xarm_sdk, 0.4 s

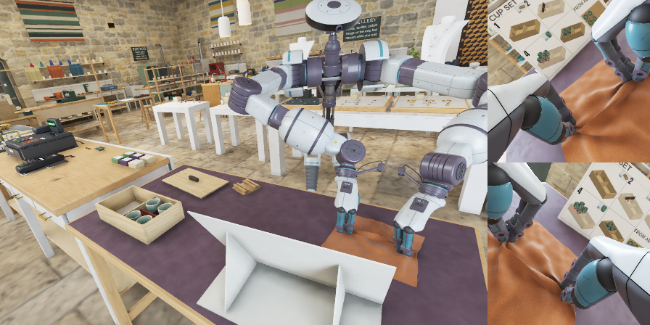R 738 14 862, 2 -1 -100, 96 -27 2, 0, tips 21 45 154, 30 62 154, 6 64 155. L 813 160 862, 2 -1 -100, -79 61 -2, 0, tips 20 -52 152, 28 -64 155, 6 -58 153. Base. Camera 1463 -105 1421, -88 -26 -39, -24 97 -11
right.set_servo_cartesian([738.1, 14.1, 861.7, 179.0, 0.2, 74.1])
right.set_gripper_position(0)
right.move_thumb(20.7, 44.5, 154.3)
right.move_index(30.2, 62.1, 154.5)
right.move_middle(5.7, 63.7, 154.6)
left.set_servo_cartesian([813.1, 160.4, 861.7, -178.8, 0.0, -127.9])
left.set_gripper_position(0)
left.move_thumb(19.8, -51.8, 152.5)
left.move_index(28.4, -64.2, 155.1)
left.move_middle(6.3, -58.1, 153.3)
base.move(0.0, 0.0, 0.0)

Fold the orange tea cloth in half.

right.set_servo_cartesian([739.1, 13.3, 859.7, 178.9, 0.2, 74.0])
right.move_thumb(22.8, 65.6, 148.7)
right.move_index(29.3, 52.7, 150.6)
right.move_middle(6.6, 57.2, 152.2)
left.set_servo_cartesian([813.4, 160.7, 859.7, -178.9, 0.0, -127.9])
left.move_thumb(24.8, -77.8, 141.3)
left.move_index(29.1, -44.4, 146.3)
left.move_middle(6.9, -52.0, 149.9)
base.move(0.1, -0.1, 0.0)
